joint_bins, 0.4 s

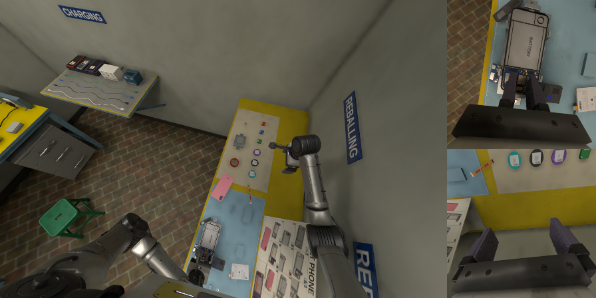R joints 28 16 -20 90 25 -110 109, 537 -224 1140, 1 1 -100, 100 3 1, 94. L joints 14 22 -123 101 -27 -91 -60, 52 74 920, 53 -3 -85, -6 -100 0, 20. Torso joints 671. Base. Camera 221 14 1799, 43 10 -90, 22 -98 0

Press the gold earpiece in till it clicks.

128 128 128 128 128 128 128 255 127 127 128 123 128 131 130 5 128 128 128 128
